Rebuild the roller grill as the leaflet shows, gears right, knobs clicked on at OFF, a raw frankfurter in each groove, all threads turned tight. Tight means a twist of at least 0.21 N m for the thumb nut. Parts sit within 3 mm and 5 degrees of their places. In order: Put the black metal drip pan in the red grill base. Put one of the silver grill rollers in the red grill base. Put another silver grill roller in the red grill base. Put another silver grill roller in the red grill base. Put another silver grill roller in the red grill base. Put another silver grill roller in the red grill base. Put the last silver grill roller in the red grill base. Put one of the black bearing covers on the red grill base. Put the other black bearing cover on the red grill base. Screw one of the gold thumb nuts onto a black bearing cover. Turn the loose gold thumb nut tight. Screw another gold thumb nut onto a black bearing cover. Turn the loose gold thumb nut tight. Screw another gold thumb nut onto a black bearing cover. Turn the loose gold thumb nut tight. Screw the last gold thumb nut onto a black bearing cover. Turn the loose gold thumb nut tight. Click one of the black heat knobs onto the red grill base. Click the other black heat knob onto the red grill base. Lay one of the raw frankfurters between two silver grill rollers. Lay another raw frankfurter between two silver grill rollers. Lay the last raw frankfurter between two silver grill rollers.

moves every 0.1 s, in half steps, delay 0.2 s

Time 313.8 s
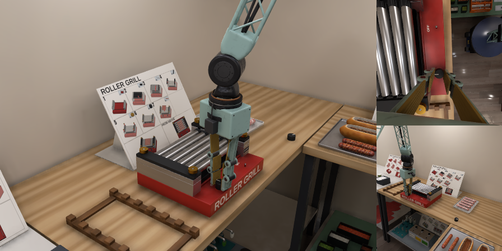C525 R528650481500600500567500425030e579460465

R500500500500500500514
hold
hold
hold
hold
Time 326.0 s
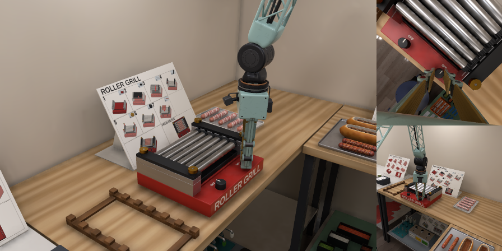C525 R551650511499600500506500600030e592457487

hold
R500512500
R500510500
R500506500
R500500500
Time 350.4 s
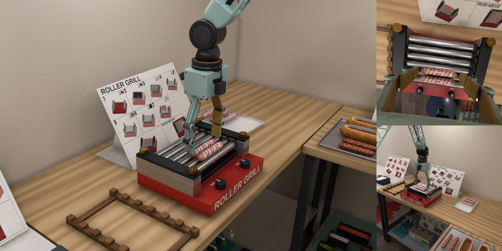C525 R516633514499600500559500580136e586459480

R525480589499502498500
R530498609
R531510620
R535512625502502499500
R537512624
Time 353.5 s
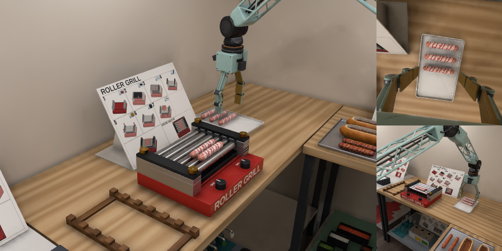C525 R548650627500600500564500577136e606499547

R499540498
R499544498
R499542498
R500528500
R500516500
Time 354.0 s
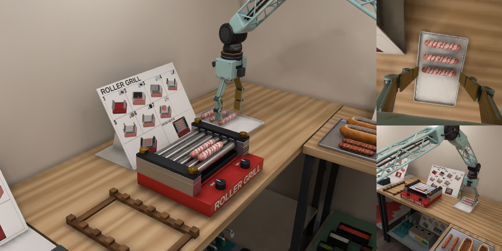C525 R548658626500600500564500577136e604504549

R500508500
hold
hold
R502500499500500500484
hold
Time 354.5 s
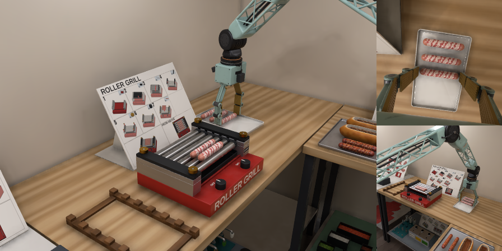C525 R548663626500600500564500577136e603507550

R500500500
hold
hold
hold
hold
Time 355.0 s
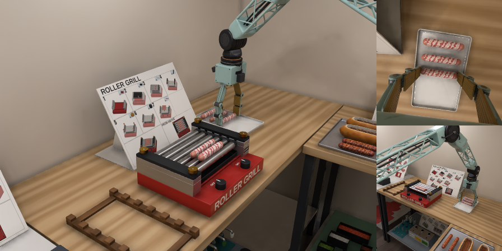C525 R548663626500600500564500577123e603507550

hold
R500488500
R500474500
R500446500
R500424500
R500400500
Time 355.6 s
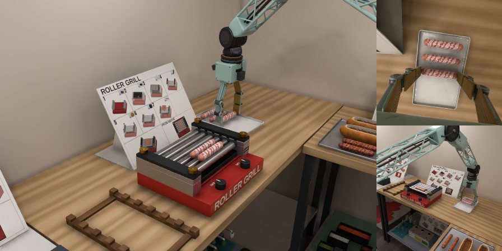C525 R548660626500600500564500577123e604505549

R500394497
R494400484
R486416462
R474444433
R468466407
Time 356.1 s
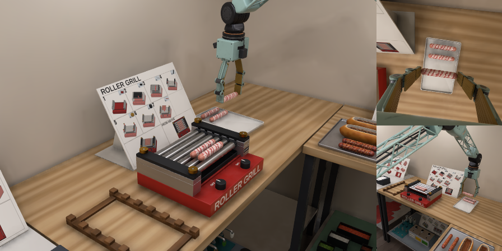C525 R548637625499600501564500577123e608490543

R461480389499498498500
R459488378
R458492373496498498500
R455494373496498498500
R456492374496496498500
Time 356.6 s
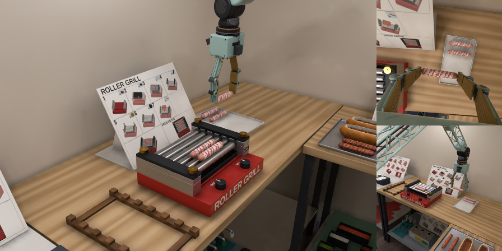C525 R539627601499600502563499577123e604475527

R456492372
R455492373
R456494372496498501500
R456494372
R458492373497496500500
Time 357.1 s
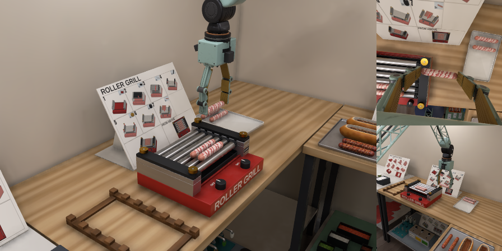C525 R527626565500600502562499579123e597466508

R455492373
R456494374
R460502382494498500500
R463512398
R472524424
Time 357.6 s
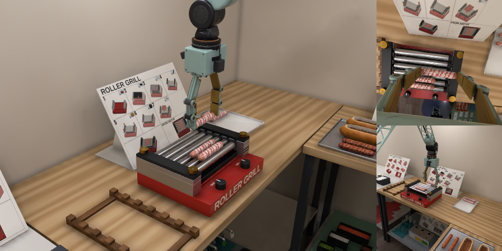C525 R515624532500600502560498580123e591459489

R483534449
R491532477
R496526493
R500514500
R501506502
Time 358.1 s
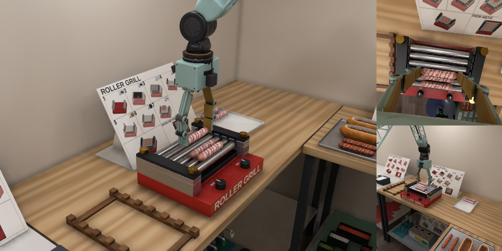C525 R510631517501600501560499580123e584461481

hold
hold
hold
hold
hold
R498504501
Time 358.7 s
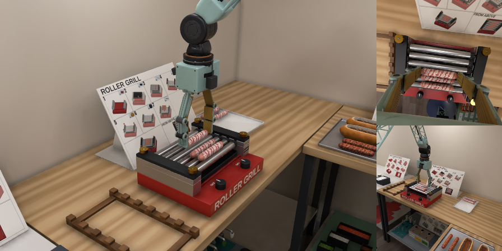C525 R510632518500600500560500580123e584462482

R498510501
R498520501
R500526500
R500526500
R500520500
R500510500
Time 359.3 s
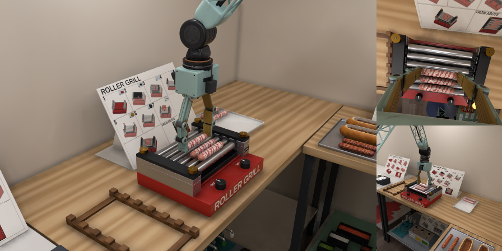C525 R510636518500600500560500580123e582464483

hold
hold
hold
R500502500500498500513
hold
R499500498500500500500
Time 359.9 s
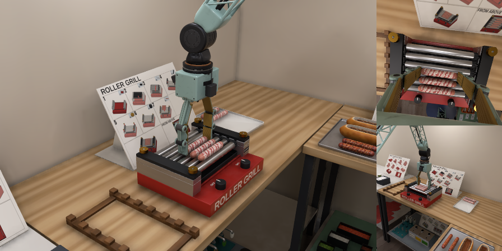C525 R510638518500600500560500580123e581466483

hold
R500500500
hold
hold
hold
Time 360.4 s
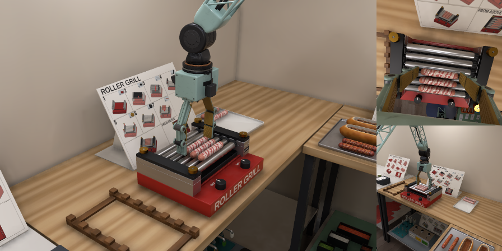C525 R510638518500600500559500580136e581466483

R500488500
R500476500
R502456506
R505446515
R508446538
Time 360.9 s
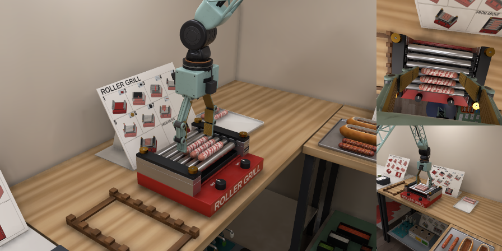C525 R510636518500600500559500580136e582464483

R513456562
R522482591499502498500
R528498610
R528510623500502500500
R530512624
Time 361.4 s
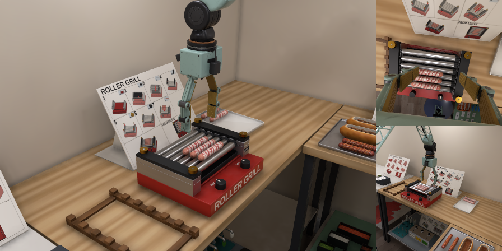C525 R514625533500600500560500580136e589460487

R531512626503502500500
R532512627
R531514626503502500500
R529512627
R529514627504502499500
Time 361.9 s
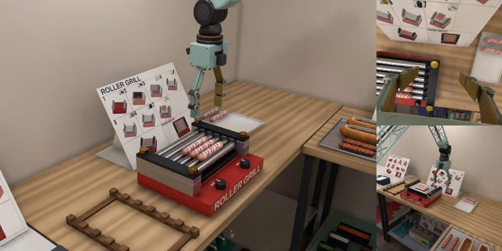C525 R522627565500600498561501579136e593468506

R531514626
R530514624506502500500
R530512624504502502500
R528512626
R528514626504502502500
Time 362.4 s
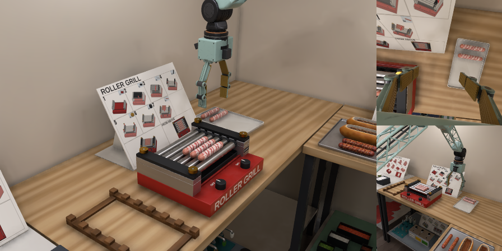C525 R530630597500600498562501578136e597480525

R527520619
R525526607506502500500
R520542583
R512554558506502500500
R506564532
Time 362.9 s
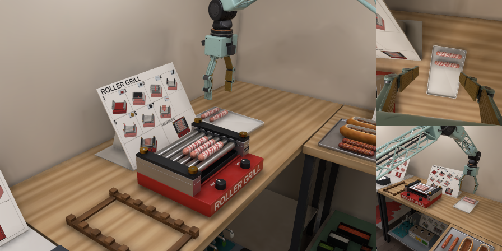C525 R537635627500600498563502578136e602497543

R500562513
R498548501
R499530498
R499512498
hold
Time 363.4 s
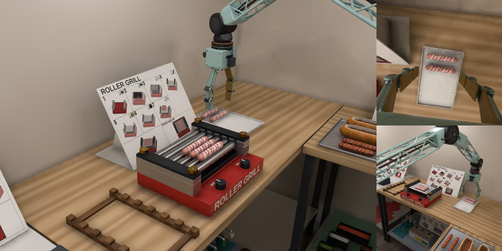C525 R538648633500600499564501577136e601509550

hold
hold
hold
hold
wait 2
R501508502
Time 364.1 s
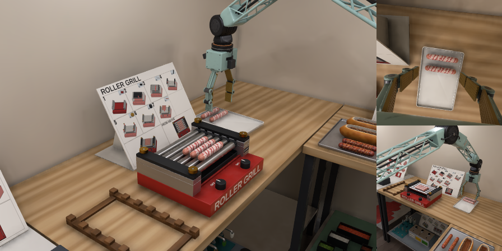C525 R538650633500600500564500577136e601509550

R501518504
R502534506500502500500
R502542506
R504544505
R501540502500500500500
R500528500
